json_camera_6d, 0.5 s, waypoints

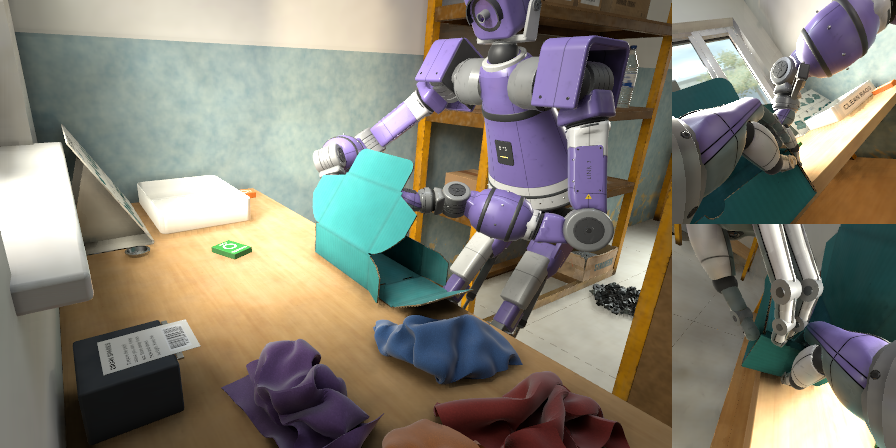R 21 45 1087, -2 96 29, 26 28 -92, 3, tips 6 42 123, 20 57 123, 5 62 123, -13 68 121. L 78 -25 1093, -76 59 25, 64 73 22, 23, tips 16 -27 125, 21 -65 125, 4 -65 125, -13 -65 122. Base. Camera 1155, 2 -94 -33
{"right": {"position": [0.021, 0.045, 1.087], "rotation": [0.965, -0.057, 0.255, 0.261, 0.285, -0.922], "gripper": 0.003, "thumb": [0.006, 0.042, 0.123], "index": [0.020, 0.057, 0.123], "middle": [0.005, 0.062, 0.123], "ring": [-0.013, 0.068, 0.121]}, "left": {"position": [0.078, -0.025, 1.093], "rotation": [0.051, -0.327, 0.944, 0.642, 0.734, 0.219], "gripper": 0.023, "thumb": [0.016, -0.027, 0.125], "index": [0.021, -0.065, 0.125], "middle": [0.004, -0.065, 0.125], "ring": [-0.013, -0.065, 0.122]}, "base": [0.000, 0.000, 0.000]}

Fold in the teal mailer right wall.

{"right": {"position": [0.021, 0.049, 1.089], "rotation": [0.965, -0.055, 0.256, 0.261, 0.284, -0.923], "gripper": 0.000, "thumb": [0.014, 0.065, 0.113], "index": [0.020, 0.047, 0.119], "middle": [0.005, 0.054, 0.119], "ring": [-0.012, 0.063, 0.119]}, "left": {"position": [0.076, -0.017, 1.095], "rotation": [0.052, -0.326, 0.944, 0.642, 0.735, 0.219], "gripper": 0.023, "thumb": [0.014, -0.027, 0.124], "index": [0.021, -0.065, 0.125], "middle": [0.004, -0.065, 0.125], "ring": [-0.013, -0.066, 0.121]}, "base": [0.000, 0.000, 0.000]}
